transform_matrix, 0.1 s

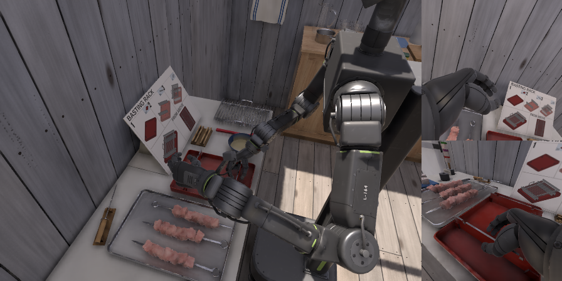R 355 140 47, -14 53 -84, 98 22 -2, 24, tips 13 21 104, 20 57 105, 5 58 105, -8 34 56, -18 33 51. L 469 362 338, 39 -84 -39, -92 -37 -12, 13, tips 13 -28 103, 20 -54 104, 5 -54 104, -9 -34 54, -18 -33 49. Base. Camera 260 815 858, 21 -70 -68, -95 -30 1
right matrix: -0.168 0.976 -0.136 0.355 0.818 0.215 0.533 0.140 0.549 -0.022 -0.835 0.047; gripper: 0.024; thumb: 0.013 0.021 0.104; index: 0.020 0.057 0.105; middle: 0.005 0.058 0.105; ring: -0.008 0.034 0.056; little: -0.018 0.033 0.051
left matrix: 0.043 -0.920 0.389 0.469 -0.403 -0.372 -0.836 0.362 0.914 -0.121 -0.387 0.338; gripper: 0.013; thumb: 0.013 -0.028 0.103; index: 0.020 -0.054 0.104; middle: 0.005 -0.054 0.104; ring: -0.009 -0.034 0.054; little: -0.018 -0.033 0.049
base: 0.000 0.000 0.000

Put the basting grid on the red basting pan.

right matrix: -0.216 0.966 -0.140 0.358 0.815 0.257 0.519 0.120 0.538 -0.002 -0.843 0.075; gripper: 0.023
left matrix: -0.064 -0.952 0.301 0.465 -0.477 -0.236 -0.847 0.315 0.876 -0.198 -0.439 0.320; gripper: 0.024; thumb: 0.012 -0.021 0.105; index: 0.020 -0.058 0.105; middle: 0.005 -0.058 0.106; ring: -0.009 -0.033 0.056; little: -0.018 -0.033 0.050
